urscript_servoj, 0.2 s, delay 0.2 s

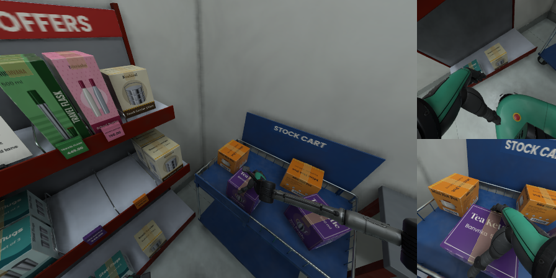R joints 43 47 -78 92 5 -51 127, 529 -198 811, 31 36 -88, 76 -66 0, 96, tips 20 -34 109, 22 124 112, 4 123 114, -12 126 108, -31 126 82. L joints -33 38 -30 98 -20 -44 113, 164 257 626, -4 -31 -95, -66 -71 26, 96, tips 15 12 123, 21 -106 124, 4 -106 125, -12 -107 122, -28 -104 102. Torso joints 356. Base. Head 0 36. Camera 100 1 1427, 79 0 -61, 0 -100 0
servoj([0.7496, 0.8239, -1.3694, 1.6075, 0.0805, -0.8935, 2.2143]) # right
rq_move(0) # right
set_thumb([0.020, -0.034, 0.109]) # right
set_index([0.022, 0.124, 0.112]) # right
set_middle([0.004, 0.123, 0.114]) # right
set_ring([-0.012, 0.126, 0.108]) # right
set_little([-0.031, 0.126, 0.082]) # right
servoj([-0.5695, 0.6711, -0.5194, 1.7161, -0.3439, -0.7660, 1.9664]) # left
rq_move(0) # left
set_thumb([0.015, 0.012, 0.123]) # left
set_index([0.021, -0.106, 0.124]) # left
set_middle([0.004, -0.106, 0.125]) # left
set_ring([-0.012, -0.107, 0.122]) # left
set_little([-0.028, -0.104, 0.102]) # left
set_torso([0.356])
set_base([0.000, 0.000, 0.0000])
set_head([0.0012, 0.6266])

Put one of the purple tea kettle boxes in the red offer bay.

servoj([0.7401, 0.8222, -1.3737, 1.5947, 0.0666, -0.8738, 2.2233]) # right
set_thumb([0.015, -0.028, 0.113]) # right
set_index([0.020, 0.118, 0.115]) # right
set_middle([0.004, 0.122, 0.114]) # right
set_little([-0.031, 0.125, 0.084]) # right
servoj([-0.5681, 0.6711, -0.5200, 1.7177, -0.3418, -0.7691, 1.9644]) # left
rq_move(117) # left
set_thumb([0.071, -0.086, 0.086]) # left
set_index([0.027, -0.142, 0.099]) # left
set_middle([0.004, -0.145, 0.110]) # left
set_ring([-0.016, -0.136, 0.107]) # left
set_little([-0.036, -0.115, 0.094]) # left
set_base([0.000, 0.000, 0.0005])
